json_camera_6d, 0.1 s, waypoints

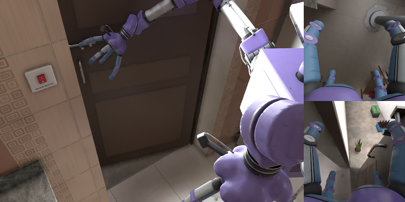R -282 -204 1287, -74 67 13, 3 -16 99, 195, tips 0 -110 179, 114 2 177, 0 109 179, -109 0 179. L 180 232 543, 0 72 69, -3 -69 72, 195, tips 0 110 179, 110 0 179, 0 -110 179, -110 0 179. Camera 1894, 0 -72 -69
{"right": {"position": [-0.282, -0.204, 1.287], "rotation": [-0.677, -0.729, -0.103, 0.025, -0.163, 0.986], "gripper": 0.195, "thumb": [0.000, -0.110, 0.179], "index": [0.114, 0.002, 0.177], "middle": [0.000, 0.109, 0.179], "ring": [-0.109, 0.000, 0.179]}, "left": {"position": [0.180, 0.232, 0.543], "rotation": [-0.999, 0.022, -0.026, -0.034, -0.693, 0.720], "gripper": 0.195, "thumb": [0.000, 0.110, 0.179], "index": [0.110, 0.000, 0.179], "middle": [0.000, -0.110, 0.179], "ring": [-0.110, 0.000, 0.179]}}

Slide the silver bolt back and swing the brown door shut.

{"right": {"position": [-0.259, -0.179, 1.266], "rotation": [-0.707, -0.699, -0.106, -0.004, -0.146, 0.989], "gripper": 0.195, "thumb": [0.000, -0.110, 0.179], "index": [0.092, 0.008, 0.183], "middle": [0.000, 0.109, 0.179], "ring": [-0.109, 0.000, 0.179]}, "left": {"position": [0.181, 0.232, 0.543], "rotation": [-0.999, 0.022, -0.026, -0.034, -0.693, 0.720], "gripper": 0.195, "thumb": [0.000, 0.110, 0.179], "index": [0.110, 0.000, 0.179], "middle": [0.000, -0.110, 0.179], "ring": [-0.110, 0.000, 0.179]}}
